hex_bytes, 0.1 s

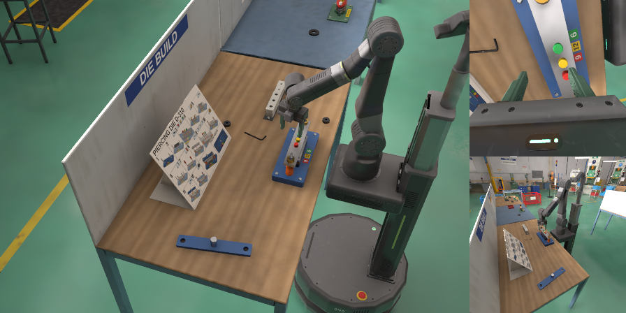R 206 1338 1441, 1 100 1, 83 0 -55, 68. Base. Camera 1493, -1 72 70, 100 2 0

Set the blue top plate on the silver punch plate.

6E38138027F87FD8A160D800800800
